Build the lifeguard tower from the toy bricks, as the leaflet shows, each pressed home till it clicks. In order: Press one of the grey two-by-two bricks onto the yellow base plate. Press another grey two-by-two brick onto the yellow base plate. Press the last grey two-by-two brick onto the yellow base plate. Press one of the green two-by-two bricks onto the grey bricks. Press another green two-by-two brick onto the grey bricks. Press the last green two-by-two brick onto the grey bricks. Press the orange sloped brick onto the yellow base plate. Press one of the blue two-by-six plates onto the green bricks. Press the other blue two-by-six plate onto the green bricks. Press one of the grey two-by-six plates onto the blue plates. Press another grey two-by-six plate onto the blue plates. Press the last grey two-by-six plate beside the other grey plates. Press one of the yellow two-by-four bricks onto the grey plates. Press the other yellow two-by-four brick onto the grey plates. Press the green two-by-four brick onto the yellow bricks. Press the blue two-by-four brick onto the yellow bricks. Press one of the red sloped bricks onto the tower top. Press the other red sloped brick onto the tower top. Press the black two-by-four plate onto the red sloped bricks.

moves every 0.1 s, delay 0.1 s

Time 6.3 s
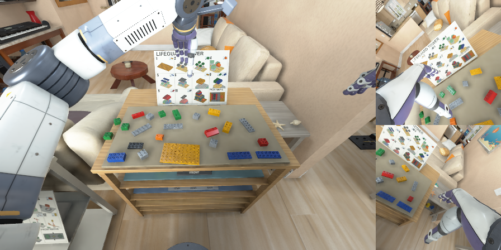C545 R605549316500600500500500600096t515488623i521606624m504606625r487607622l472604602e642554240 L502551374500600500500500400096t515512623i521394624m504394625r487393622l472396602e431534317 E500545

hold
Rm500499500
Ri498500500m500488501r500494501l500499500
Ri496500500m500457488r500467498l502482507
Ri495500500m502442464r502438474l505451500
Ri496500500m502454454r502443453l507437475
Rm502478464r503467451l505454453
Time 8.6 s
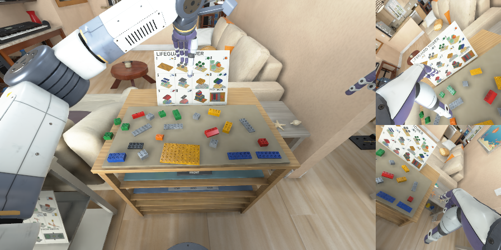C545 R605549316499600500500500600072t515488623i515605624m506544574r490540566l479539560e638567256 L502551374500600500500500400096t515512623i521394624m504394625r487393622l472396602e431534317 E500545

hold
hold
hold
hold
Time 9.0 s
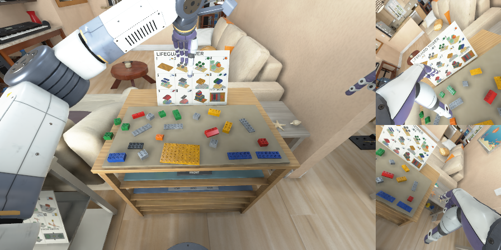C545 R605549316500600500500500600072t515488623i515605624m506544574r490540566l479539560e638567256 L502551374500600500500500400096t515512623i521394624m504394625r487393622l472396602e431535317 E500545

Li501500500r500513502l500503502
Li502500500m501500500r500540494l502524507
Lm502500500r502562468l506556494
Li502500500r503553450l507562465
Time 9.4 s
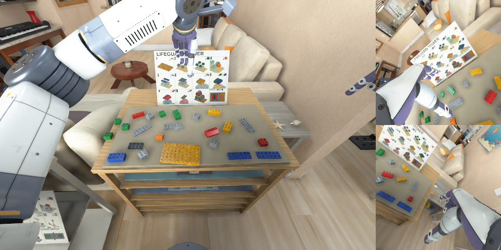C545 R605549316500600500500500600072t515488623i515605624m506544574r490540566l479539560e638567256 L502551374500600500500500400096t515512623i522395624m504394625r487408623l472402605e431535317 E500545

Lr502526453l505540454
Lr501505473l502511463
Lr500500490l500500487
Lt500498501i500503501m500502500r500500496l500499494
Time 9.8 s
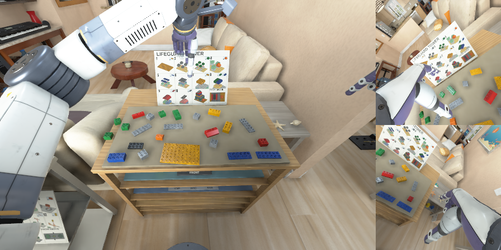C545 R605549316500600500500500600072t515488623i515605624m506544574r490540566l479539560e638567256 L502551374500600500500500400096t515512623i524395624m506394625r490460570l479462565e431535317 E500545

L500501501t500488501i500515501m500512500
L501503501500501500500
L502510503500503500500t500486501i500511500m500512500
L504518507500505500500t500488500i500510500m500512500
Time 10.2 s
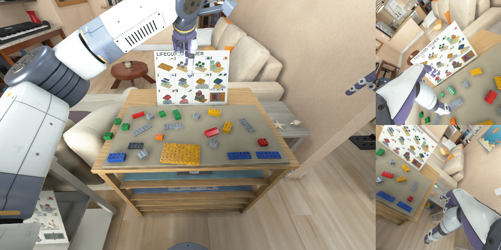C545 R605549316500600500500500600072t515488623i515605624m506544574r490540566l479539560e638567256 L502551375500600500500500400082t515503624i524407626m506403625r490460566l478461560e431535318 E500545

L505528511500507500500t500487500i500511500m500512500
L507537513500508500500t500488500i500511500m500512500
L507543513500509500500t500494500i500505500
L507546513500510500500t500491499i500503499m500505499r500500499l501500499
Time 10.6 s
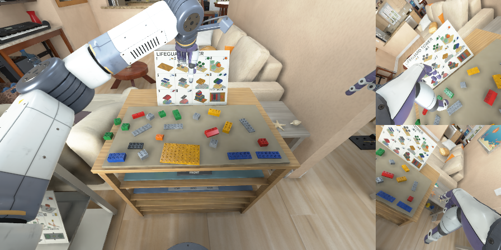C545 R605549316500600500500500600072t515488623i515605624m506544574r490540566l479539560e638567256 L504562378500600500491500400055t515489624i524419626m506417625r490460566l478461560e431541319 E500545

L507547514500510500500t500498500i500504500m500505500r500500501l501500500e497525501
L508547514500510499500t500497500r500500501
L508546513500509499500t500493500i500505500m500504500r500499500
L508547513501509500500t499500500i500501500m500501500r500500499
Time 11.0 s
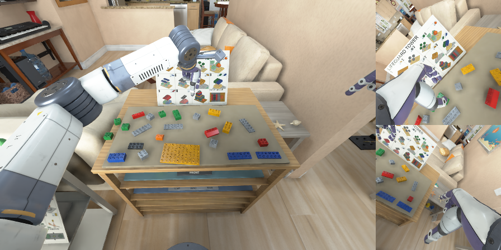C545 R605549316500600500500500600072t515488623i515605624m506544574r490540566l479539560e638567256 L507581384500600499476499403044t515483624i524424625m506424625r490460566l479461559e431552320 E500545

L508545513501510500500t499500500r500500499
L507544513500510500500t500503500r500500501
L507538512500509499500i500499500r500500501
L506530511501507499500
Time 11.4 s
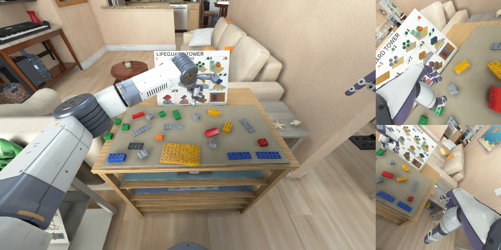C545 R605549316500600500500500600072t515488623i515605624m506544574r490540566l479539560e638567256 L510600389500600500463499407041t515482624i524425625m506425625r490460566l479461559e434563320 E500545

L504518508501505500500e504506499
L502509504
L501503501500501500500
L500501500
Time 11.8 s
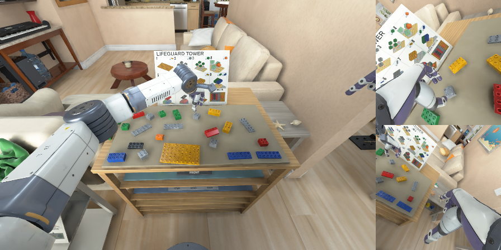C545 R605549316500600500500500600072t515488623i515605624m506544574r490540566l479539560e638567256 L512608393500600500456500410042t515482624i524425625m506425625r490460566l479461560e436566319 E500545

hold
hold
hold
L500507499500501500500
